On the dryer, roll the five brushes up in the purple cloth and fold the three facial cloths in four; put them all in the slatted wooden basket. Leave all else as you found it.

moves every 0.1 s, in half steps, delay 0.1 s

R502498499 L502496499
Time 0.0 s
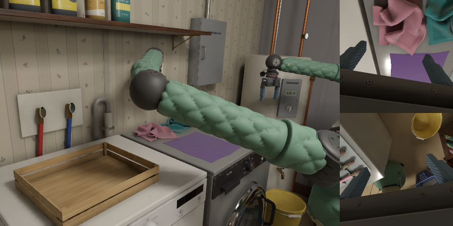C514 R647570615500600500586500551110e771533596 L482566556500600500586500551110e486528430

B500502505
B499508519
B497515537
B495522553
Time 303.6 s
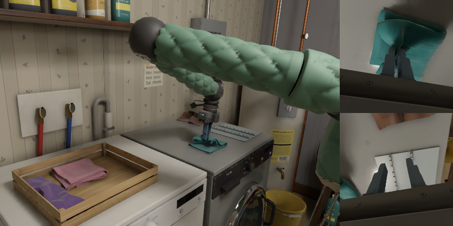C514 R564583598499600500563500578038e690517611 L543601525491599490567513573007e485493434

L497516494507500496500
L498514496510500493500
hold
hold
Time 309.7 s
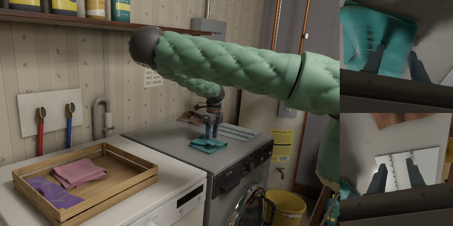C514 R564584598499600500563500578038e690517611 L552605532500600500568500574048e485499437

L501496496501500501497
L501496496500500500500
hold
hold
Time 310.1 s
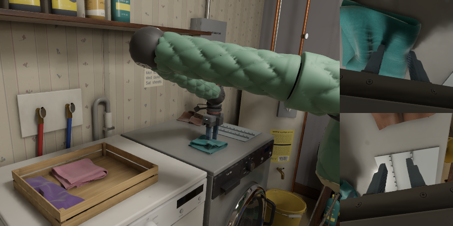C514 R564583598499600500563500578038e690517611 L552605532500600500568500574045e485499437

hold
hold
L500498497
L500502497
L500504497
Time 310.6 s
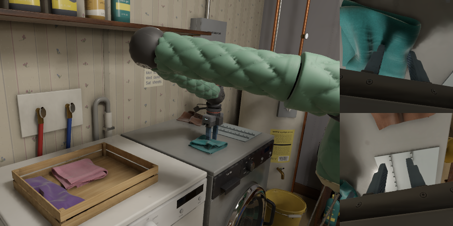C514 R564583598499600500563500578038e690517611 L552605532500600500568500574045e485499437

L501504499
L501502499
L500502497
L498502496501500501497
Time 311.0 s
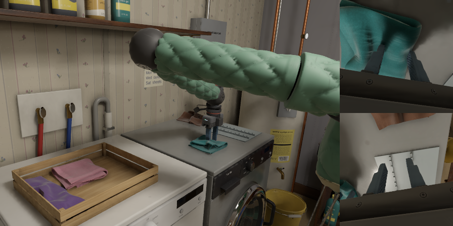C514 R564583598499600500563500578038e690517611 L552606532500600499568500574045e485499438

hold
L497500494500500500497
L497502494500500500497
L497502492
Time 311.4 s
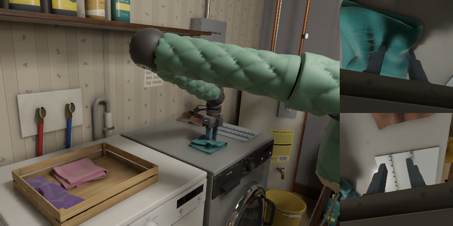C514 R564583598499600500563500578038e690517611 L551606532500600499567501574039e485499437

L497502492501500499497
hold
L497502494500500500497
L496502493
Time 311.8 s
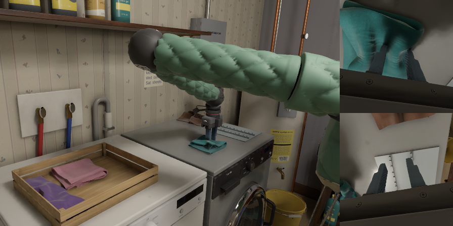C514 R564583598499600500563500578038e690517611 L551607531500600500568500574033e485500436

L496502493500500500497
L497502492
L497502492501500499497
L496502493
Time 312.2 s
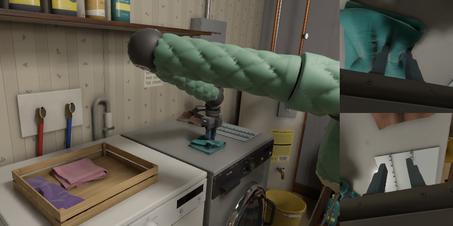C514 R564584598499600500563500578038e690517611 L550607530500600500568500574027e484500435

L496504493500500500497
L497504492
L497502492500500500497
L494502492
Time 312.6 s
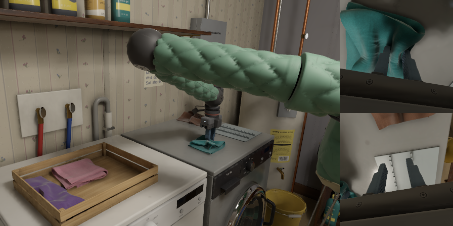C514 R564583598499600500563500578038e690517611 L549607529500600500568500574022e484500434

L494504492500498500497
L497504492
L497504492500500500497
hold
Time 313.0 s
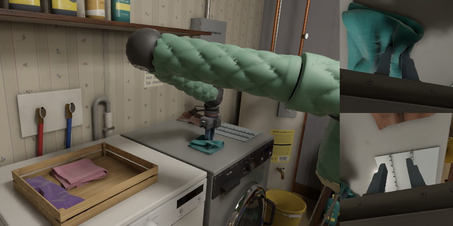C514 R564583598499600500563500578038e690517611 L549607529500600500567500574017e484500433

L500502494500500500497
hold
L501504496500500500497
hold
L501502496500500500497
hold
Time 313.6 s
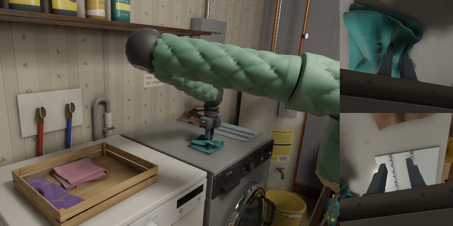C514 R564583598499600500563500578038e690517611 L548607528500600500568500574014e484500433

L501504496500500500497
L501504496499500499497
L501504496500500497497
L500504497501498499497
L500502497500498500497
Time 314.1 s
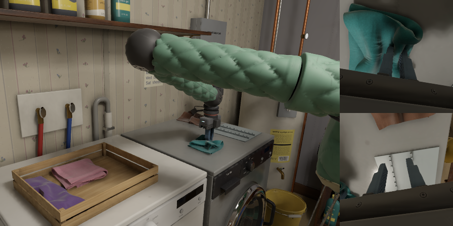C514 R564583598499600500563500578038e690517611 L548607528500600500568500574013e483500433

L501502496500500500497
L501496496500500500497
L501480496500500500497
L501468496501500501497
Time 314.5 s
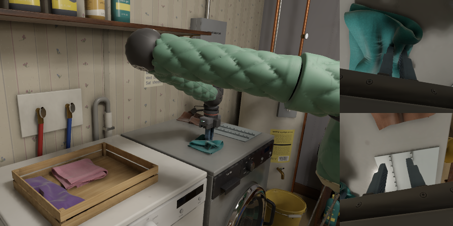C514 R564584598499600500563500578038e690517611 L548605528500600499567500574013e483499432

L500460494501500501497
L498458493500498500497
L496456493e500482492
L493454493500500500497e500480489
